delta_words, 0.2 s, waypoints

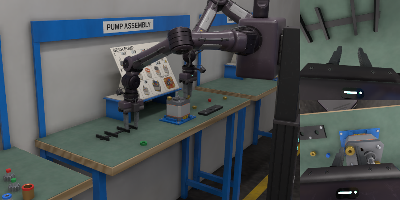R 200 464 1863, 0 100 0, -60 0 -80, 30. L -84 546 1601, 0 100 0, 79 0 61, 43. Base. Camera 1444, 0 26 97, 100 -1 0

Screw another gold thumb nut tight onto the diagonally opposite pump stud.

R right 0 tipaway 0 close 30 L right 0 B500500500
